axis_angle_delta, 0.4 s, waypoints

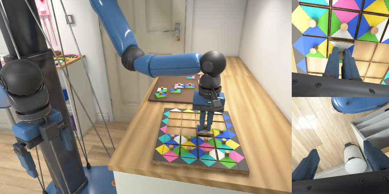R 259 -239 84, 0 0 -100, 0 100 0, 94. L 572 129 42, -1 0 -100, -97 -24 1, 12. Base. Camera 672 -436 430, -46 77 -44, 87 48 -5

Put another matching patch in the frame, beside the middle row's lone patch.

right position: 0.0 0.0 0.0
left position: 0.0 0.0 -0.5; rotation: 0.03 -0.25 -0.97 0.1; gripper: 0.6
base: 0.0 0.0 0.0
